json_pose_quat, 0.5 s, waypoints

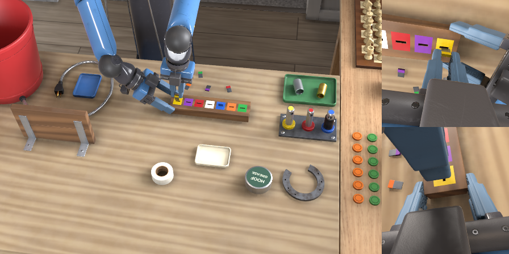R 512 123 26, 13 78 -61, 99 -16 0, 60. L 513 144 70, -2 -8 -100, -17 -98 8, 14. Camera 1647 278 1338, -62 -6 -79, -2 100 -5
{"right": {"position": [0.512, 0.123, 0.026], "rotation": [0.286, -0.685, -0.580, -0.336], "gripper": 0.060}, "left": {"position": [0.513, 0.144, 0.070], "rotation": [0.041, 0.996, -0.085, -0.004], "gripper": 0.014}}

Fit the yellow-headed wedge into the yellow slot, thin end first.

{"right": {"position": [0.511, 0.123, 0.023], "rotation": [0.284, -0.686, -0.581, -0.334], "gripper": 0.050}, "left": {"position": [0.509, 0.146, 0.067], "rotation": [0.045, 0.995, -0.081, 0.024], "gripper": 0.004}}
